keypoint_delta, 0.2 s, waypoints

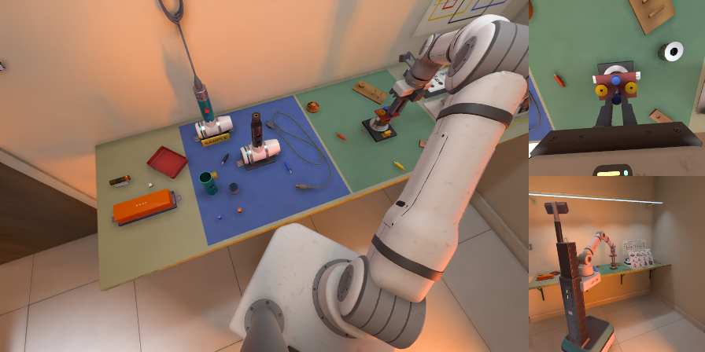R 476 615 586, 0 100 -1, 94 0 34, 15. Base. Head 28 63. Camera 739, 0 89 45, 100 0 0

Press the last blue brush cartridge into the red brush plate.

R502502499514500508486500496 B500500500
